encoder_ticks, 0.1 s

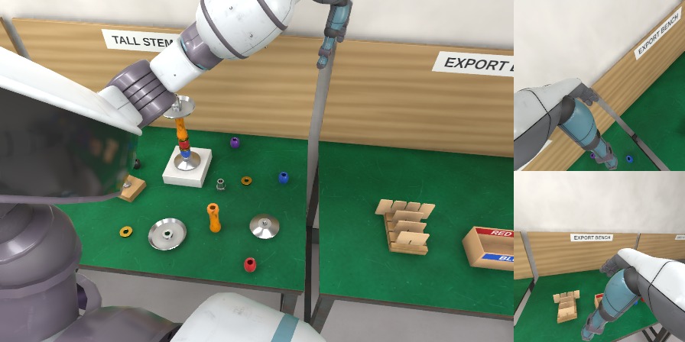R joints 49 122 -54 119 20 8 117, 542 -574 368, 35 43 -84, 93 -28 24, 119, tips 21 -14 152, 30 130 154, 6 130 155. L joints 100 7 -47 85 35 -107 48, 826 -82 487, 0 0 -100, -100 0 0, 119, tips 22 14 152, 30 -130 154, 6 -130 154. Torso joints 483. Base. Camera 55 -215 865, 64 26 -73, 39 -92 1
2608,3436,1433,3398,2281,2139,3379,119,21,-14,152,30,130,154,6,130,155,3184,2133,1508,3011,2442,831,2598,119,22,14,152,30,-130,154,6,-130,154,483,0,0,2048

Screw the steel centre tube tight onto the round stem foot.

2672,3366,1405,3418,2310,2086,3379,119,21,-14,152,30,130,154,6,130,155,3184,2133,1508,3010,2443,831,2598,119,22,14,152,30,-130,154,6,-130,154,483,0,0,2048
